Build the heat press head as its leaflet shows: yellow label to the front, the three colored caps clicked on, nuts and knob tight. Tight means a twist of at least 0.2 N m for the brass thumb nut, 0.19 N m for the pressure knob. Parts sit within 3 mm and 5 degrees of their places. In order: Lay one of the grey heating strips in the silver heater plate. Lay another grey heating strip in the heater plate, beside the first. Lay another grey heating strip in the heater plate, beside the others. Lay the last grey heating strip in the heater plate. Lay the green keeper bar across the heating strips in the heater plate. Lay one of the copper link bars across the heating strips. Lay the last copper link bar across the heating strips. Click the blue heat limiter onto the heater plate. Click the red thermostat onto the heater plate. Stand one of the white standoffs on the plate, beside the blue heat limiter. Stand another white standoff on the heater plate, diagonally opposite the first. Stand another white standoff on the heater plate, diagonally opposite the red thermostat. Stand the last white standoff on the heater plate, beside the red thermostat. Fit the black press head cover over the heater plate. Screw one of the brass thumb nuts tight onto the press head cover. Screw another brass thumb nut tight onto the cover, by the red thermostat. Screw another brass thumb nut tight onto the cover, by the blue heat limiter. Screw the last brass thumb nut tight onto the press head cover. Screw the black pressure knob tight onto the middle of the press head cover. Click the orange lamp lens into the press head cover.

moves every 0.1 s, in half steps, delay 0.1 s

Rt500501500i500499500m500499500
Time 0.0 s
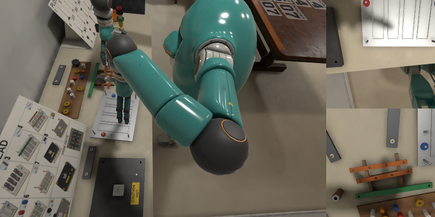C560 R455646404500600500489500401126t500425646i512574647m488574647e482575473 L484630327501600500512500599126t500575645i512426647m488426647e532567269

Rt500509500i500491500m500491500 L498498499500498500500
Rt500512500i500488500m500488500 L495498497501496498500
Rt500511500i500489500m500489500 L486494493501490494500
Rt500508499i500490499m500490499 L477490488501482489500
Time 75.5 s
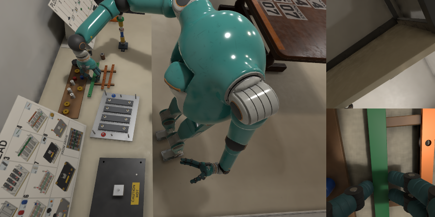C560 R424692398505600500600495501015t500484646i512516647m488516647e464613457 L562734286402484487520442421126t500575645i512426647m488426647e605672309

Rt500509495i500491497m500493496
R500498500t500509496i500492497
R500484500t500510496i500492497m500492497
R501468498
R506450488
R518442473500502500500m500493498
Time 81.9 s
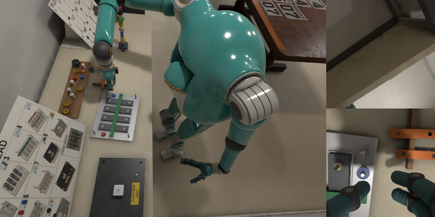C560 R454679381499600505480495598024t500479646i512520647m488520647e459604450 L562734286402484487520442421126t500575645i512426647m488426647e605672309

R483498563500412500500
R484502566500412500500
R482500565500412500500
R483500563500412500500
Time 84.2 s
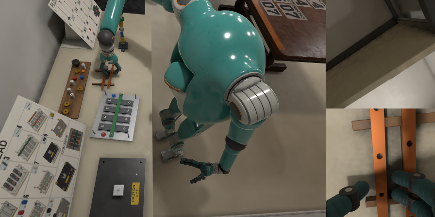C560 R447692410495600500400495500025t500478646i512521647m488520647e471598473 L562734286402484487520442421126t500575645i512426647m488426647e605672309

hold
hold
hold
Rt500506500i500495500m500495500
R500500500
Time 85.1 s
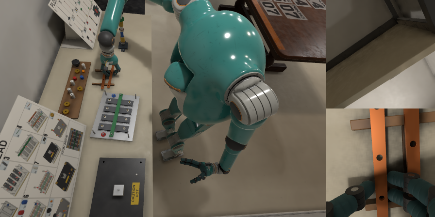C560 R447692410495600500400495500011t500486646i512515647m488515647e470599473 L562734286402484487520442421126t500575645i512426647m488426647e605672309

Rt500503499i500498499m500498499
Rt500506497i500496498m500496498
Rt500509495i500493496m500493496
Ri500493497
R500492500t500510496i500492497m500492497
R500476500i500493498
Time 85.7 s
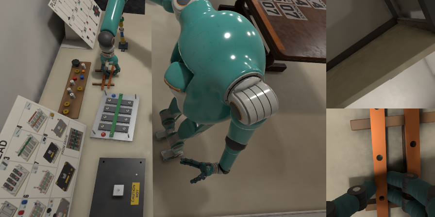C560 R447692410495600500400495500009t500487646i512514646m488514646e470599473 L562734286402484487520442421126t500575645i512426647m488426647e605672309

R503460490
R510448476
R521450455500502500500
R531460431
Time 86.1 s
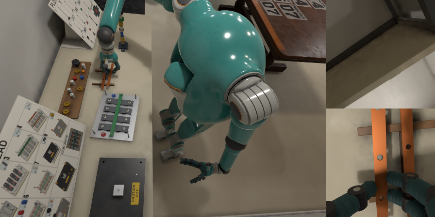C560 R448683407494600500400494501009t500487646i512514647m488514646e470595472 L562734286402484487520442421126t500575645i512426647m488426647e605672309

R539474412500502500500e461508440
R543486403500504500500e458514424
R547494400e458522415
R546498402
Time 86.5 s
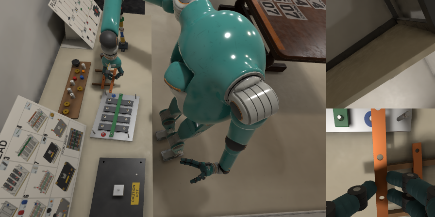C560 R457678388494600500400494503009t500487646i512514647m488514646e461598457 L562734286402484487520442421126t500575645i512426647m488426647e604672308

R544500401500502500500
R545498400498504499500
R547500400498504499500
R546502402
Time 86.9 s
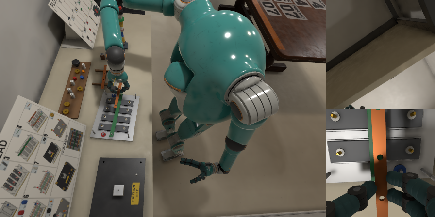C560 R466678369495600500400495504009t500487646i512514647m488514646e456603441 L562734286402484487520442421126t500575645i512426647m488426647e605672309

R540504410500502500500
R534510425
R525518448499502502500
R512526472
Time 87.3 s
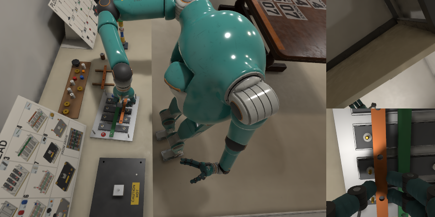C560 R476680348495600500400495506009t500487646i512514647m488514646e456609417 L562734286402484487520442421126t500575645i512426647m488426647e605672309

R505524491
hold
R500502500
hold
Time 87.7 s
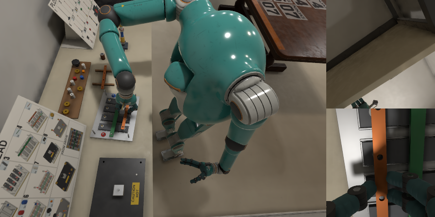C560 R477684346494600500400494507009t500487646i512514647m488514646e456611415 L562734286402484487520442421126t500575645i512426647m488426647e605672309

hold
R502502501496498498500
R504506502495498497500
R503508504494498499500
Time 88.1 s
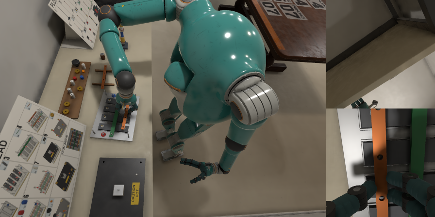C560 R477684346495600498400495506009t500487646i512514647m488514646e456611417 L562734286402484487520442421126t500575645i512426647m488426647e605672309

R501508503496498500500
R500508500
R501510498
R503512499
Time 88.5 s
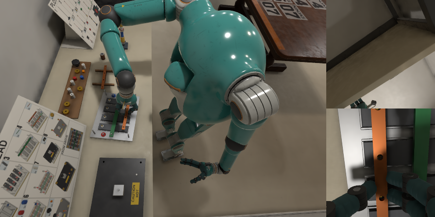C560 R477686346495600496400495505009t500487646i512514647m488514646e456612418 L562734286402484487520442421126t500575645i512426647m488426647e605672309

R502512501
hold
Rt500509497i500491497
hold
hold
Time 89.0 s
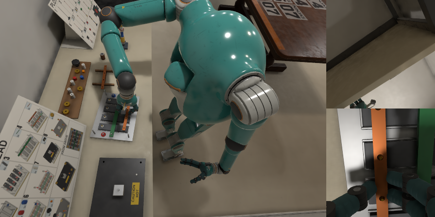C560 R478688346495600496400496505009t500487645i512514647m488514646e457613418 L562734286402484487520442421126t500575645i512426647m488426647e605672309

Rt500504498i500496498m500496499
Rt500500499i500501500m500499500
Rt500498500i500502500m500501500
Rt500497500i500503500m500503500
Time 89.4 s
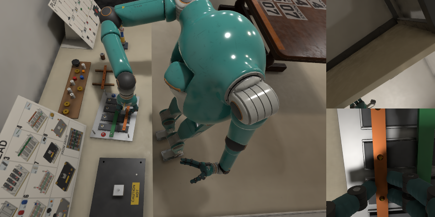C560 R478688346495600496400496505010t500487645i512515647m488514647e457613418 L562734286402484487520442421126t500575645i512426647m488426647e605672309

Rt500496501i500503500m500504500
Rt500493501i500504500m500505500
Rt500492501i500502500m500503500
Rt500492501m500501500
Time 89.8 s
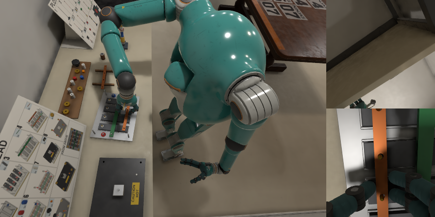C560 R477688346495600496400495505016t500485645i512518647m488518647e457613418 L562734286402484487520442421126t500575645i512426647m488426647e605672309

Rt500497500
Rt500500499
Rt500502500
Rt500501500
R500492500t500501500m500499499
R500476500
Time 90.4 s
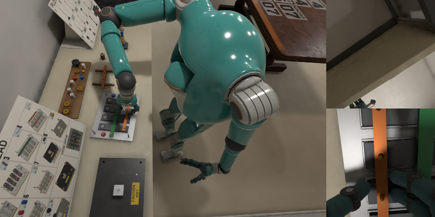C560 R478688346495600496400495505023t500479646i512519647m488519647e457613418 L562734286402484487520442421126t500575645i512426647m488426647e605672309

R494462508
R485456519500498500500
R472460542500496500500m500501501
R458470564
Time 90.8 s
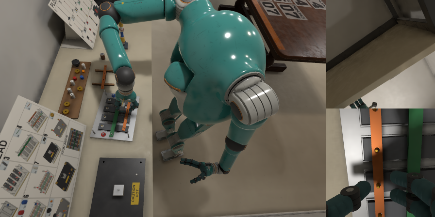C560 R475680349495600496400495504022t500480646i512519647m488518646e455607424 L562734286402484487520442421126t500575645i512426647m488426647e605672309

R447482581503496499500
R442492587503496499500
R441498589503496499500e514470591
R440500590502496501500
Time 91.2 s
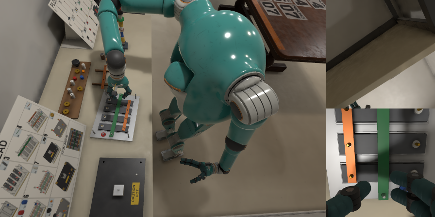C560 R465676364495600497400495502022t500480646i512519647m488519647e456603439 L562734286402484487520442421126t500575645i512426647m488426647e605672309

R440500590502496501500
R441500589503496499500
R439500588503496499500
R441502589502496501500
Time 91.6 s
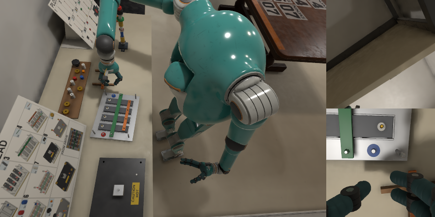C560 R452676384495600498400495498022t500480646i512519647m488519647e461597457 L562734286402484487520442421126t500575645i512426647m488426647e605672309

R446506582502496501500
R455510569502498501500
R468518549502498501500
R483526525
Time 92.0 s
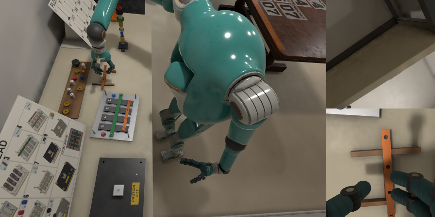C560 R440678401495600499400495496022t500480646i512519647m488519647e467594468 L562734286402484487520442421126t500575645i512426647m488426647e605672309

R494524508
R497512501
hold
hold
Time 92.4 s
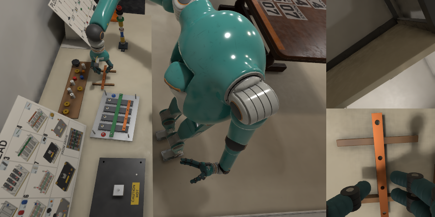C560 R438682404495600499400495495022t500480646i512519647m488519647e468596469 L562734286402484487520442421126t500575645i512426647m488426647e605672309

Rt500498500i500502500m500502500
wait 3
R500502500
R500514500
R497526501502498501500e495506493
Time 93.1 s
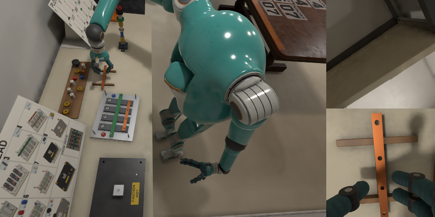C560 R438683404495600499400495495026t500478646i512521647m488521647e468596469 L562734286402484487520442421126t500575645i512426647m488426647e605672309

R497536501502496501500
R497540501500496500500
R500536500
R500526500
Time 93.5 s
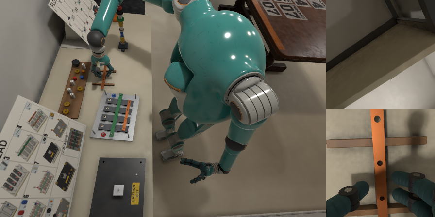C560 R438691404495600500400495493026t500478646i512521647m488521647e467600467 L562734286402484487520442421126t500575645i512426647m488426647e605672309

R500512500
hold
hold
hold
Rt500505500i500494500m500494500
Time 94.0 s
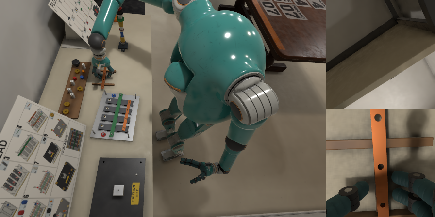C560 R437692404495600500400495493026t500478646i512521647m488521647e467601467 L562734286402484487520442421126t500575645i512426647m488426647e605672309

hold
Rt500505500i500494500m500494500
Rt500505500i500494500m500494500
Rt500505500i500494500m500494500
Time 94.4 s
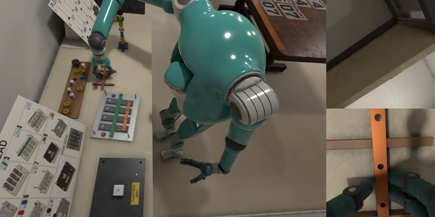C560 R437692404495600500400495493014t500484646i512515647m488515647e467601467 L562734286402484487520442421126t500575645i512426647m488426647e605672309

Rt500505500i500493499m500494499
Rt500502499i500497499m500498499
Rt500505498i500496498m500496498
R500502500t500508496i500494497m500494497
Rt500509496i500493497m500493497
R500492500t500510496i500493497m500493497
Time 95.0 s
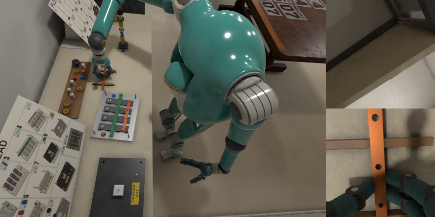C560 R437693404495600500400495493010t500485645i512512647m488512647e467601467 L562734286402484487520442421126t500575645i512426647m488426647e605672309

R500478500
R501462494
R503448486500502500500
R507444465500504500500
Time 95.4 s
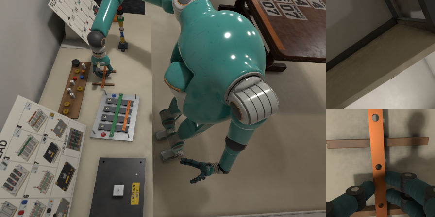C560 R438688404495600500400495493009t500486645i512512647m488512647e467599467 L562734286402484487520442421126t500575645i512426647m488426647e605672309

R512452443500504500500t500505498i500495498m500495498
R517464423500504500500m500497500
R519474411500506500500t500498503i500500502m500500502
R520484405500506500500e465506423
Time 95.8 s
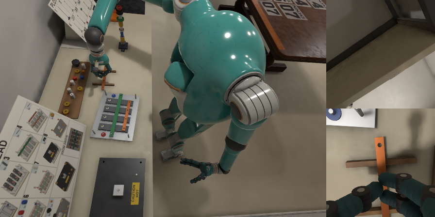C560 R440678393494600500400494496000t500494642i512506644m488506644e463596462 L562734286402484487520442421126t500575645i512426647m488426647e605672309

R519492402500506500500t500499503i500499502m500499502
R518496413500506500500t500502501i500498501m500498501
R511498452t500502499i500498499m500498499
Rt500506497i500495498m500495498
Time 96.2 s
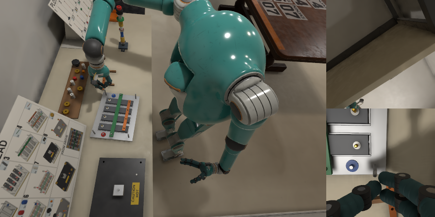C560 R445675373495600500400495500000t500493645i512505647m488505647e457598445 L562734286402484487520442421126t500575645i512426647m488426647e605672309

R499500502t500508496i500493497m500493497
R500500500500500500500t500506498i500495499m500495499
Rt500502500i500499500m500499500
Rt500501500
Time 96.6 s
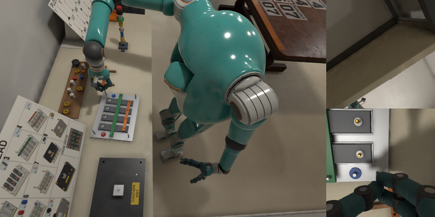C560 R445675371495600500400495501000t500495644i512503646m488503646e456599443 L562734286402484487520442421126t500575645i512426647m488426647e605672309

hold
Rt500502499i500498499
Rm500498499
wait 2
R501488503t500501499i500499499m500500499
R499476506t500495500i500506500m500506500
R494478524500498500500t500487501i500514501m500514501
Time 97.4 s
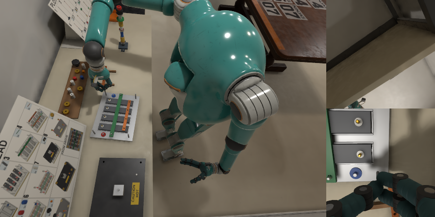C560 R445674371495600500400495501000t500494645i512504646m488504646e456598444 L562734286402484487520442421126t500575645i512426647m488426647e605672309

R490490546500496500500t500484501i500516501m500516501
R485498569500494500500i500513500
R480500586500492500500i500507500m500507500
R477504596500492500500
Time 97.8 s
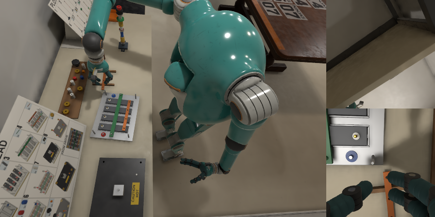C560 R443671380494600500400494498021t500480646i512518647m488518647e459595452 L562734286402484487520442421126t500575645i512426647m488426647e605672309

R478512595500492500500
R483528577501492498500
R488540554501492498500
R492542528
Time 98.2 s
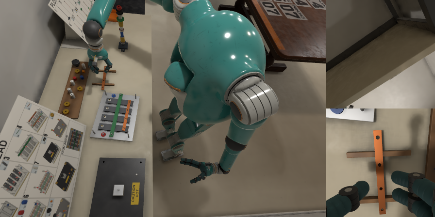C560 R438676401495600500401495491026t500478646i512521647m488521647e467594468 L562734286402484487520442421126t500575645i512426647m488426647e605672309

R497536510
R501524503
hold
hold
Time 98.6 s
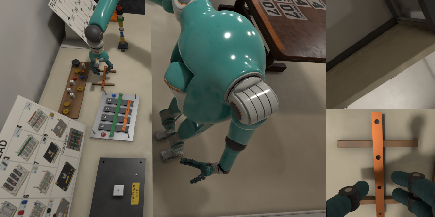C560 R437682403495600500401495490026t500478646i512521647m488521647e467596468 L562734286402484487520442421126t500575645i512426647m488426647e605672309

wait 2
R500502500
R501512498
R503524499499500502500
R503534499499502502500
